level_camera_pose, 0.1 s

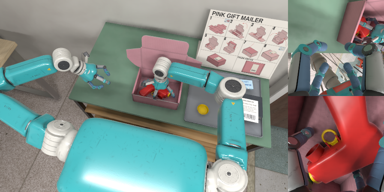R 64 879 467, 0 100 0, 47 0 88, 99, tips 0 -57 123, 94 0 110, 0 55 123, -85 0 117. L -201 737 449, 57 82 7, 50 -41 77, 47, tips 0 30 123, 30 0 124, 0 -30 123, -31 0 124. Base. Camera 1723, -2 90 44, 100 2 0
R516720367500600500547500588099t500500500i500500500m500500500r500500500 L450684362557582507550459577047t500500500i500500500m500500500r500500500 B500500500

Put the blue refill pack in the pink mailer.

R516714367500600500547500588096t500504500i470500513m500499500r520500506 Lt500500501
